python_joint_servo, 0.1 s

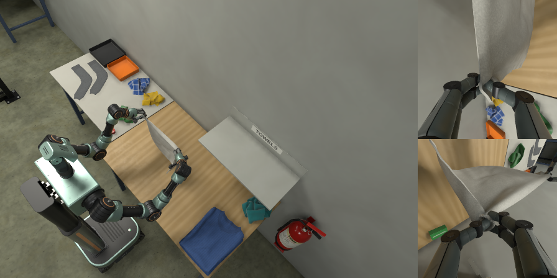R joints 35 18 99 58 -94 -64, 626 -181 328, 45 64 -62, -9 72 69, 0, tips 0 -3 141, 12 9 146, -12 6 144. L joints 31 -6 115 2 -102 -9, 628 182 332, 69 -14 -71, -69 14 -71, 0, tips 0 3 141, 12 -5 144, -12 -7 144. Torso joints 761. Base. Camera 61 -795 1944, 41 30 -86, 71 -69 10
right.servo_j([0.613, 0.316, 1.728, 1.020, -1.644, -1.111])
right.gripper.move(0.000)
right.move_thumb(0.000, -0.003, 0.141)
right.move_index(0.012, 0.009, 0.146)
right.move_middle(-0.012, 0.006, 0.144)
left.servo_j([0.549, -0.102, 2.005, 0.042, -1.776, -0.153])
left.gripper.move(0.000)
left.move_thumb(0.000, 0.003, 0.141)
left.move_index(0.012, -0.005, 0.144)
left.move_middle(-0.012, -0.007, 0.144)
torso.move(0.761)
base.move(0.000, 0.000, 0.000)

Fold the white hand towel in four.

right.servo_j([0.621, 0.304, 1.726, 0.992, -1.666, -1.240])
right.move_thumb(0.000, 0.018, 0.127)
right.move_index(0.012, -0.016, 0.133)
right.move_middle(-0.012, -0.013, 0.134)
left.servo_j([0.547, -0.093, 2.003, 0.056, -1.776, -0.162])
left.move_thumb(0.000, -0.017, 0.127)
left.move_index(0.012, 0.014, 0.133)
left.move_middle(-0.012, 0.014, 0.133)
